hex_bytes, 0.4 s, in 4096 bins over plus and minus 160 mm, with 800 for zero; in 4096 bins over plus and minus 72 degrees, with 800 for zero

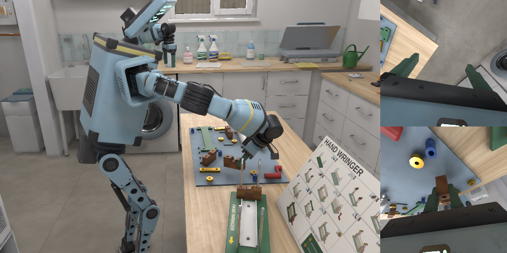R 200 610 1088, -46 85 26, -52 -2 -85, 23. L -133 354 1886, -1 100 0, -45 0 89, 110. Base. Camera 689, -1 38 92, 100 1 0

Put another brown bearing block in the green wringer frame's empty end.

68EA8262A8D19F8A74FF7800800800800800800000800800800
